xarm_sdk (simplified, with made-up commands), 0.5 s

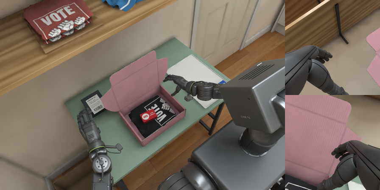R 523 -121 986, 49 41 -77, 87 -12 48, 71, tips 13 -3 105, 17 81 106, 4 81 105, -11 81 103, -24 82 89. L 520 292 1128, 83 -23 -52, -52 5 -85, 81, tips 13 11 103, 18 -89 104, 3 -90 105, -11 -90 102, -24 -88 86. Base. Camera 25 291 1875, 51 -26 -82, -58 -81 -11
right.set_servo_cartesian([522.7, -121.3, 986.5, 147.9, -24.4, 96.4])
right.set_gripper_position(746)
right.move_thumb(13.1, -2.6, 104.6)
right.move_index(17.4, 80.8, 105.5)
right.move_middle(3.6, 80.7, 104.9)
right.move_ring(-10.7, 80.7, 102.5)
right.move_little(-23.7, 81.7, 89.1)
left.set_servo_cartesian([519.5, 291.6, 1127.5, -121.1, -4.4, -102.8])
left.set_gripper_position(850)
left.move_thumb(13.0, 10.7, 103.0)
left.move_index(17.7, -89.0, 104.2)
left.move_middle(3.3, -89.5, 105.3)
left.move_ring(-10.5, -90.1, 102.1)
left.move_little(-23.6, -87.9, 85.7)
base.move(0.0, 0.0, 0.0)

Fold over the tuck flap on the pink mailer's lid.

right.set_servo_cartesian([523.6, -224.8, 1029.4, 128.8, -5.3, 94.6])
right.set_gripper_position(744)
right.move_thumb(13.2, -1.9, 104.6)
right.move_index(17.4, 80.8, 105.8)
right.move_middle(3.8, 80.2, 104.9)
right.move_little(-23.7, 81.8, 89.3)
left.set_servo_cartesian([577.4, 138.1, 1164.5, -119.4, -1.9, -102.3])
left.move_thumb(12.6, 10.3, 103.3)
left.move_index(17.8, -89.0, 104.3)
base.move(0.0, -0.1, 0.0)
